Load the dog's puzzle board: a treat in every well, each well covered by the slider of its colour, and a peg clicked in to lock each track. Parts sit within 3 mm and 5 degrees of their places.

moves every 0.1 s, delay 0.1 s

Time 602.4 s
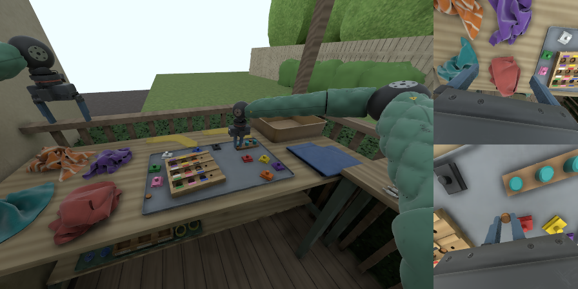C532 R528615423500600500597500523021e628530351 L361557377500600500599500516110e314531263

R463500466500497500500
R462500465500498500500e480495510
R462500465500498500500e478493510
R462500464499497501500e475494511
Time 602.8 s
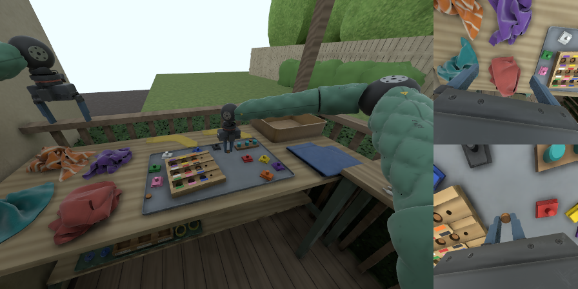C532 R513615409500600501596499527021e622528354 L361557377500600500599500516110e314531263

R461501463499497501500
R463501465500497500500
R463501465500497500500
R463500465e469495511
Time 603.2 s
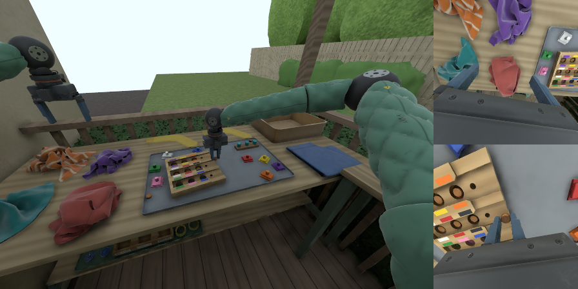C532 R495615394500600500595499531021e611525359 L361557377500600500599500516110e314531263

R463501464500498501500e467494510
R462500465500497501500e465496510
R462501464499497500500e463498511
R464500466500498500500e463499510
